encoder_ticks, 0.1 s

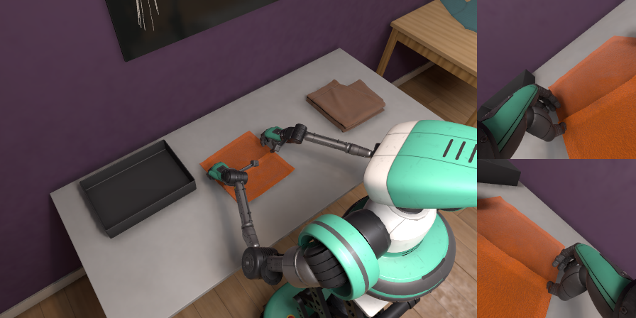R joints 41 18 -47 65 20 -44 30, 632 -104 38, 12 6 -99, 98 15 13, 32, tips 15 23 124, 21 70 126, 4 70 125, -13 71 121, -27 73 109. L joints 29 17 -32 75 6 -52 35, 609 154 36, 13 -3 -99, -99 -4 -13, 32, tips 15 -23 125, 21 -70 125, 4 -70 126, -13 -71 121, -28 -73 109. Torso joints 350. Base. Camera -111 567 1279, 49 -34 -80, -57 -82 0
2519,2254,1515,2784,2281,1548,2388,32,15,23,124,21,70,126,4,70,125,-13,71,121,-27,73,109,2384,2241,1687,2898,2114,1460,2441,32,15,-23,125,21,-70,125,4,-70,126,-13,-71,121,-28,-73,109,350,0,0,2048

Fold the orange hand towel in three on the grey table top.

2523,2247,1515,2766,2276,1565,2386,32,15,23,124,21,70,126,4,70,125,-13,71,121,-27,73,109,2391,2235,1687,2878,2108,1478,2441,32,15,-23,125,21,-70,125,4,-70,126,-13,-71,121,-28,-73,109,350,0,0,2048
